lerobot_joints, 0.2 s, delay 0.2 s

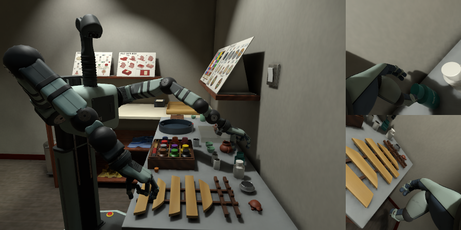R joints 145 35 4 106 3 -9 -52, 538 -289 908, 0 -1 -100, 91 41 -1, 45, tips 13 10 104, 20 68 105, 6 69 106, -8 34 55. L joints 109 6 29 53 38 3 -6, 746 232 901, 25 10 -96, -88 -39 -26, 48, tips 12 -9 105, 20 -70 105, 6 -69 105, -8 -34 55. Torso joints 668. Base. Camera 841 -712 1282, -42 87 -25, 90 44 1
{"right_j1.pos": 144.7, "right_j2.pos": 34.9, "right_j3.pos": 3.9, "right_j4.pos": 105.9, "right_j5.pos": 3.4, "right_j6.pos": -8.5, "right_j7.pos": -51.9, "right_grip.pos": 56, "right_thumb_x.pos": 12.7, "right_thumb_y.pos": 10.2, "right_thumb_z.pos": 104.2, "right_index_x.pos": 20.4, "right_index_y.pos": 68.1, "right_index_z.pos": 105.3, "right_middle_x.pos": 5.6, "right_middle_y.pos": 68.5, "right_middle_z.pos": 105.5, "right_ring_x.pos": -8.3, "right_ring_y.pos": 33.9, "right_ring_z.pos": 55.4, "left_j1.pos": 109.1, "left_j2.pos": 5.8, "left_j3.pos": 28.7, "left_j4.pos": 52.8, "left_j5.pos": 38.3, "left_j6.pos": 3.3, "left_j7.pos": -6.3, "left_grip.pos": 59, "left_thumb_x.pos": 12.5, "left_thumb_y.pos": -9.2, "left_thumb_z.pos": 104.6, "left_index_x.pos": 19.6, "left_index_y.pos": -69.9, "left_index_z.pos": 105.0, "left_middle_x.pos": 5.7, "left_middle_y.pos": -69.2, "left_middle_z.pos": 105.4, "left_ring_x.pos": -8.2, "left_ring_y.pos": -33.9, "left_ring_z.pos": 55.1, "t1.pos": 668.3, "forward.pos": 0.0, "left.pos": 0.0, "turn_left.pos": 0.0}

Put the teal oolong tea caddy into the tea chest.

{"right_j1.pos": 144.6, "right_j2.pos": 34.9, "right_j3.pos": 3.9, "right_j4.pos": 105.8, "right_j5.pos": 3.4, "right_j6.pos": -8.6, "right_j7.pos": -51.8, "right_grip.pos": 57, "right_thumb_x.pos": 12.8, "right_thumb_y.pos": 10.3, "right_thumb_z.pos": 104.2, "right_index_x.pos": 20.4, "right_index_y.pos": 67.7, "right_index_z.pos": 105.3, "right_middle_x.pos": 5.6, "right_middle_y.pos": 69.2, "right_middle_z.pos": 105.4, "right_ring_x.pos": -8.3, "right_ring_y.pos": 34.3, "right_ring_z.pos": 55.7, "left_j1.pos": 107.2, "left_j2.pos": 5.3, "left_j3.pos": 28.5, "left_j4.pos": 52.2, "left_j5.pos": 38.2, "left_j6.pos": 4.4, "left_j7.pos": -5.4, "left_grip.pos": 47, "left_thumb_x.pos": 12.5, "left_thumb_y.pos": -14.2, "left_thumb_z.pos": 104.6, "left_index_x.pos": 19.6, "left_index_y.pos": -64.9, "left_index_z.pos": 105.0, "left_middle_x.pos": 5.7, "left_middle_y.pos": -64.2, "left_middle_z.pos": 105.4, "left_ring_x.pos": -8.2, "left_ring_y.pos": -33.9, "left_ring_z.pos": 55.1, "t1.pos": 668.2, "forward.pos": 0.0, "left.pos": 0.1, "turn_left.pos": 0.0}
